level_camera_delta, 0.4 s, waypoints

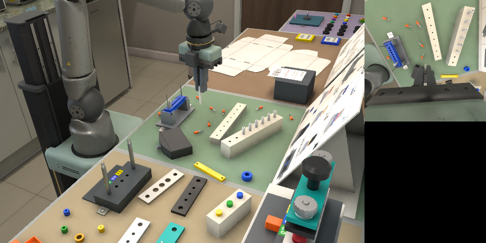R 27 465 906, 0 100 -1, 77 -1 -64, 7. Camera 623, -3 54 84, 100 6 0

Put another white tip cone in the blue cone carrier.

R420527574500479501498
